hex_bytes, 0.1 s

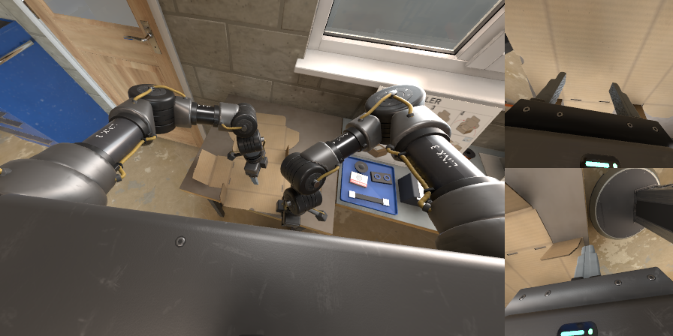R 116 646 149, -6 100 2, -15 1 -99, 0. L 28 667 328, 18 98 -5, 30 -1 95, 80. Base. Camera 726, 0 88 47, 100 0 0

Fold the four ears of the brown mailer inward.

8057FF82C800800800FFF7FF80985D7EF7F07B847B800800800
